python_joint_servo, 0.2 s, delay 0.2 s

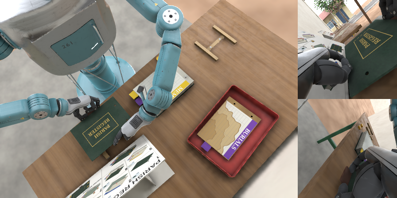R joints 118 57 -122 134 74 -30 -18, 417 -128 863, 34 2 -94, -5 100 0, 17, tips 18 24 106, 17 69 107, 6 45 62. L joints 89 17 -88 67 121 -42 -51, 580 -58 854, 0 -31 -95, -14 94 -30, 0, tips 33 -78 95, 24 -110 122, 5 -40 64. Torso joints 213. Base. Camera 807 -22 1711, -33 12 -94, 59 80 -10
right.servo_j([2.066, 0.999, -2.130, 2.338, 1.298, -0.523, -0.319])
right.gripper.move(0.017)
right.move_thumb(0.018, 0.024, 0.106)
right.move_index(0.017, 0.069, 0.107)
right.move_middle(0.006, 0.045, 0.062)
left.servo_j([1.554, 0.289, -1.531, 1.176, 2.104, -0.735, -0.888])
left.gripper.move(0.000)
left.move_thumb(0.033, -0.078, 0.095)
left.move_index(0.024, -0.110, 0.122)
left.move_middle(0.005, -0.040, 0.064)
torso.move(0.213)
base.move(0.000, 0.000, 0.000)

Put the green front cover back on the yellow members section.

right.servo_j([2.092, 1.007, -2.114, 2.338, 1.355, -0.540, -0.347])
right.gripper.move(0.002)
right.move_thumb(0.018, 0.038, 0.101)
right.move_index(0.019, 0.056, 0.102)
left.servo_j([1.571, 0.294, -1.521, 1.192, 2.108, -0.756, -0.881])
left.move_thumb(0.032, -0.077, 0.095)
left.move_index(0.031, -0.109, 0.121)
